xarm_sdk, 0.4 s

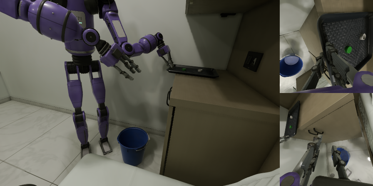R 488 191 425, 11 73 -68, 32 -67 -67, 37. L 251 652 393, 42 33 -85, 66 53 53, 11. Camera 1075 -73 593, -81 43 -40, 46 89 3
right.set_servo_cartesian([488.3, 191.1, 424.5, -135.5, -17.5, 8.8])
right.set_gripper_position(249)
left.set_servo_cartesian([250.5, 651.8, 392.7, 147.7, 0.2, 128.8])
left.set_gripper_position(71)

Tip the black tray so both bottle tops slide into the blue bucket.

right.set_servo_cartesian([487.4, 193.6, 423.6, -135.2, -17.5, 8.4])
left.set_servo_cartesian([250.9, 652.7, 393.5, 147.7, 0.1, 127.7])
left.set_gripper_position(0)
